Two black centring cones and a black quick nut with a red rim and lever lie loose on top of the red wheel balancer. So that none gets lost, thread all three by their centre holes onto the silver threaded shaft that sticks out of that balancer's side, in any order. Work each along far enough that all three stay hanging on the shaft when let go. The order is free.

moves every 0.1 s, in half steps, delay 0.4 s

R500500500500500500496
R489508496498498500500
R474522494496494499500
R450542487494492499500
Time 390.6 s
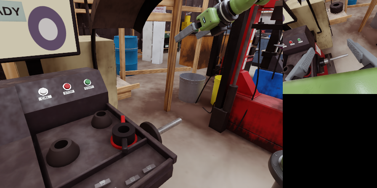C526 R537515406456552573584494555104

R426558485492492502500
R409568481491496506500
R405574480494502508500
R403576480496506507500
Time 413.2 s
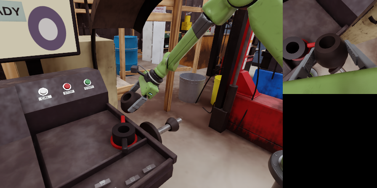C526 R484581399439578517487470594087

R611532568522508472500
R612534564520506471500
R609536558518504473500
R600536550515504476500
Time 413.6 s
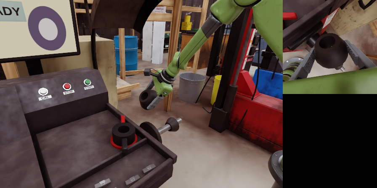C526 R505586414456584533485457589087

R593534544514504480500
R592534540514502480500
R598540540514502480500
R605544543514500480500
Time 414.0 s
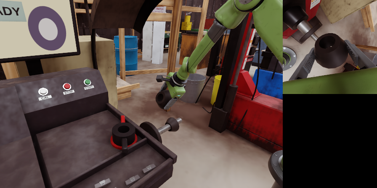C526 R526592426473585545480449584087

R609546542514502482500
R608546540513500485500
R608548540513500485500
R603552543513500487500
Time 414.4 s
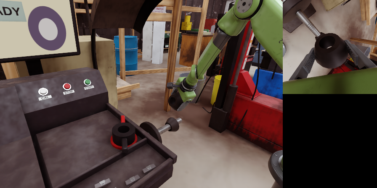C526 R542598434484584552475445580087

R596558547516500490500
R576568552517496492500
R551580558517492494500
R515586562518488496500
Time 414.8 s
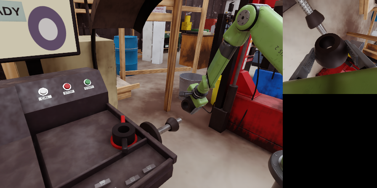C526 R565609443494580560468441574087

R480590562518486498500
R453582552516486498500
R436572540512488499500
R435558528506492501500
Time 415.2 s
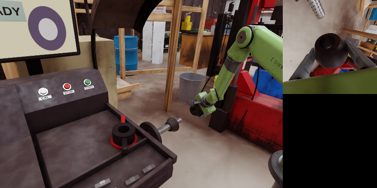C526 R580622453497573568463436567087

R445542517
R463524509502498501500
R480508503
hold
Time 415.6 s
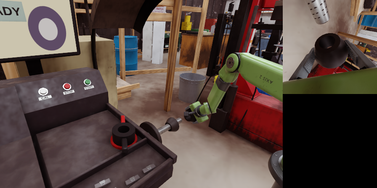C526 R575637463493567574457431558087

R498496500500500500500
hold
hold
hold
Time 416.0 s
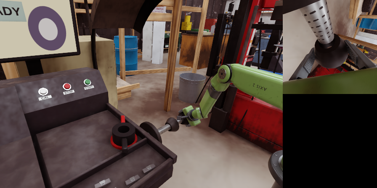C526 R566645466490565575456429555086

R496498499
R493500498
R491500496
R493498496
R493498496
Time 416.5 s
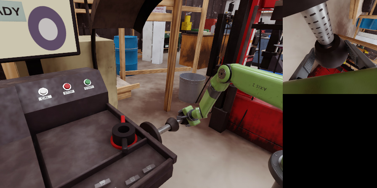C526 R566645466490565575456429555086

R495496497
R495498495
R495498495
hold
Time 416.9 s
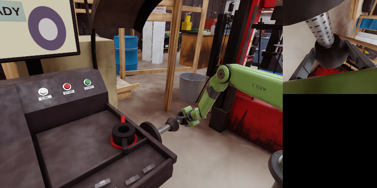C526 R564645465490565575456429555086

hold
hold
R487498491
R475498479
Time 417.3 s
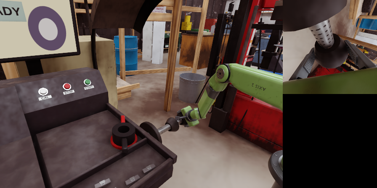C526 R563645465490565575456429555086

R460498469
R454498464
R454498462
R457498465
